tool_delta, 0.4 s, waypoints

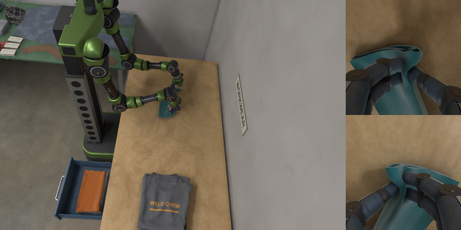R 158 1570 1118, -8 100 -5, -89 -9 -44, 2, tips 0 -13 144, 12 7 146, -12 6 146. L 179 1568 1330, -7 100 5, 84 9 -53, 1, tips 0 12 145, 12 -7 146, -12 -5 146. Base. Camera 2432, 8 82 57, 99 -10 0

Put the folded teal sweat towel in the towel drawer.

R461554392531512484498t500525486i500479489m500481490 L473417394470513506499t500473485i500520489m500522488
